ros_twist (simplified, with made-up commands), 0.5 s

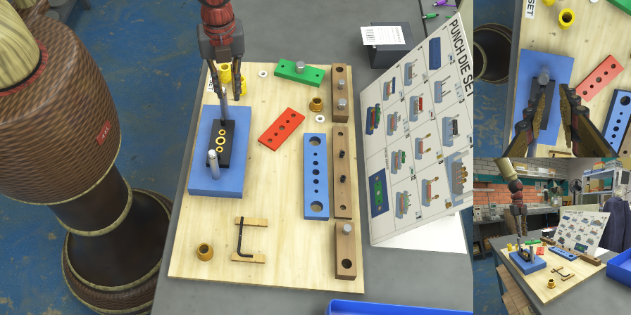R 470 151 1041, 2 0 -100, 92 38 2, 23. Base. Camera 713 -472 1774, -19 51 -84, 96 28 -5

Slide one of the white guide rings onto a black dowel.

twist: {linear: {x: 0.033, y: 0.235, z: -0.071}, angular: {x: -0.02, y: 0.01, z: 1.30}}
gripper: {position: 0.040}
cmd_vel: {linear: {x: 0.000, y: 0.000}, angular: {z: 0.000}}
